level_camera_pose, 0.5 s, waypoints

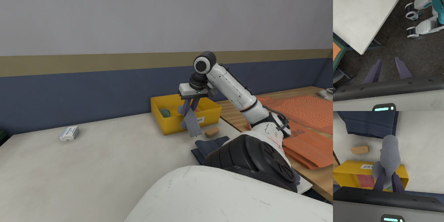R 102 300 526, -10 94 32, -96 -1 -27, 22. L -398 239 -258, -10 98 15, 91 15 -40, 51. Base. Head -66 29. Camera 461, 0 48 88, 100 0 0
R526575382490594532404499473022 L401560185490598515591515460051 B500500500 E500500

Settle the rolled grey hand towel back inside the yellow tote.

R525577383491595530404500473022
